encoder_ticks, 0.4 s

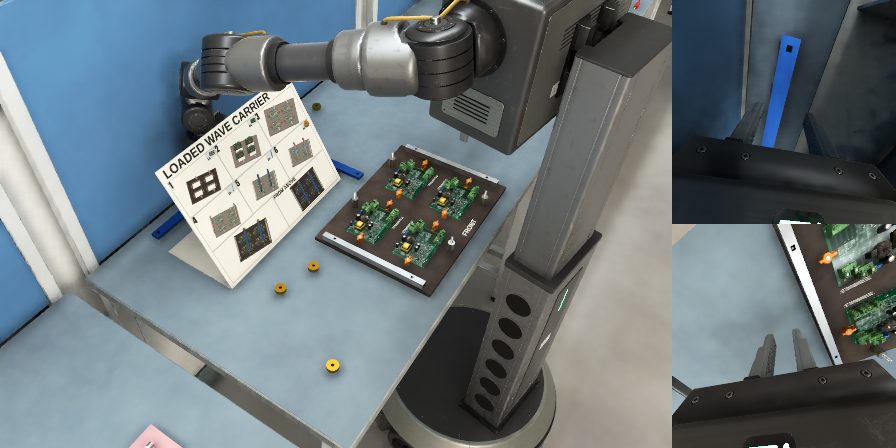R joints 72 9 -129 137 -72 -42 -138, 228 -163 84, -1 0 -100, 9 100 0, 24. L joints 78 25 -126 52 -50 15 -136, 605 369 43, 0 0 -100, -99 -16 0, 57. Torso joints 919. Base. Camera -382 947 1049, 48 -49 -73, -72 -69 -1
2872,2150,577,3603,1227,1571,482,24,2934,2338,618,2636,1477,2214,502,57,919,0,0,2048

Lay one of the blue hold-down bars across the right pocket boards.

2872,2151,578,3602,1227,1571,479,24,2895,2308,605,2565,1501,2240,489,17,920,0,0,2048
